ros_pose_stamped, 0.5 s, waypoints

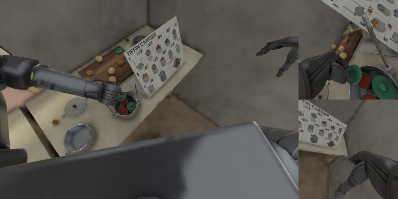R 322 -467 336, 0 0 -100, 100 0 0, 81, tips 13 -11 103, 18 89 104, 3 90 105, -11 90 102, -24 88 86. L 427 90 107, 1 0 -100, -99 -13 -1, 2, tips 13 -29 104, 13 -50 105, 5 -38 53, -8 -35 47, -18 -35 43. Base. Camera 115 -13 613, 45 -8 -89, -17 -98 0
right_pose: {position: {x: 0.3216, y: -0.4670, z: 0.3361}, orientation: {x: -0.707, y: -0.707, z: 0.000, w: 0.001}}
right_gripper: {position: 0.0806}
right_thumb: {thumb_x: 0.0126, thumb_y: -0.0105, thumb_z: 0.1032}
right_index: {index_x: 0.0178, index_y: 0.0890, index_z: 0.1043}
right_middle: {middle_x: 0.0033, middle_y: 0.0896, middle_z: 0.1053}
right_ring: {ring_x: -0.0105, ring_y: 0.0899, ring_z: 0.1022}
right_little: {little_x: -0.0237, little_y: 0.0878, little_z: 0.0858}
left_pose: {position: {x: 0.4268, y: 0.0903, z: 0.1072}, orientation: {x: -0.753, y: 0.658, z: -0.002, w: 0.002}}
left_gripper: {position: 0.0023}
left_thumb: {thumb_x: 0.0128, thumb_y: -0.0291, thumb_z: 0.1042}
left_index: {index_x: 0.0131, index_y: -0.0501, index_z: 0.1050}
left_middle: {middle_x: 0.0053, middle_y: -0.0378, middle_z: 0.0530}
left_ring: {ring_x: -0.0080, ring_y: -0.0351, ring_z: 0.0472}
left_little: {little_x: -0.0182, little_y: -0.0346, little_z: 0.0431}
base: {forward: 0.0000, left: 0.0000, turn_left: 0.000}

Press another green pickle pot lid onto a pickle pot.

right_pose: {position: {x: 0.3216, y: -0.4668, z: 0.3361}, orientation: {x: -0.707, y: -0.707, z: 0.000, w: 0.001}}
left_pose: {position: {x: 0.4117, y: 0.0843, z: 0.0950}, orientation: {x: -0.751, y: 0.660, z: 0.002, w: 0.001}}
left_gripper: {position: 0.0000}
left_thumb: {thumb_x: 0.0138, thumb_y: -0.0399, thumb_z: 0.1004}
left_index: {index_x: 0.0147, index_y: -0.0393, index_z: 0.1011}
left_middle: {middle_x: 0.0052, middle_y: -0.0372, middle_z: 0.0536}
left_ring: {ring_x: -0.0081, ring_y: -0.0349, ring_z: 0.0474}
left_little: {little_x: -0.0179, little_y: -0.0347, little_z: 0.0431}
base: {forward: 0.0001, left: 0.0000, turn_left: 0.000}
